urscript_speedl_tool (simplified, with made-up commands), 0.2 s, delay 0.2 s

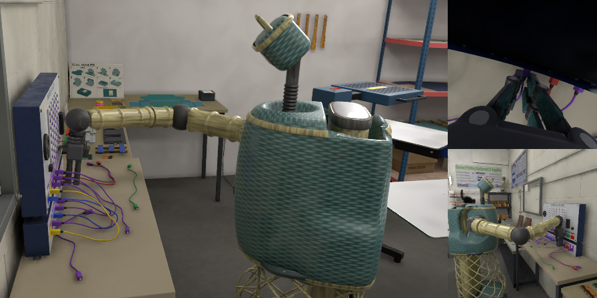R -534 635 1562, -12 99 -3, -26 0 96, 12. Base. Camera 694, 2 30 95, 100 -5 0

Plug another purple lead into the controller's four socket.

speedl(in_tool([-0.004, 0.002, -0.002, 0.00, 0.00, 0.00]), a=5)
rq_move(255)
set_base([0.001, 0.000, 0.00])
